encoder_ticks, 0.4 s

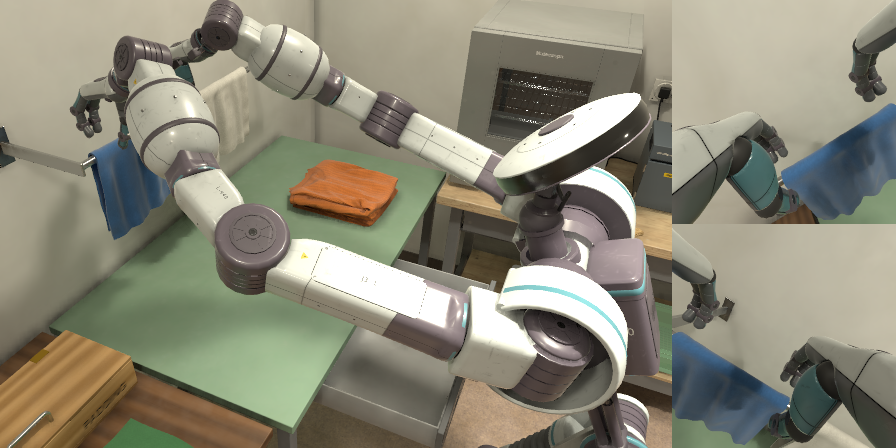R joints 122 16 -56 51 48 -78 27, 1028 -119 1385, 22 0 -98, 98 1 22, 57, tips 21 20 153, 30 96 154, 6 97 154. L joints 127 16 -71 50 59 -74 33, 1028 91 1381, 21 -1 -98, -98 0 -21, 57, tips 21 -20 153, 30 -97 154, 6 -97 154. Torso joints 469. Base. Camera 101 908 1938, 34 -75 -57, -90 -43 1
3431,2231,1409,2632,2592,1159,2352,57,21,20,153,30,96,154,6,97,154,3494,2235,1240,2622,2715,1211,2423,57,21,-20,153,30,-97,154,6,-97,154,469,0,0,2048

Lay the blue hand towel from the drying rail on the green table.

3442,2184,1411,2517,2582,1221,2306,57,21,20,153,29,96,154,6,97,154,3492,2183,1247,2506,2706,1262,2369,57,22,-20,153,30,-97,154,6,-97,154,469,0,0,2048
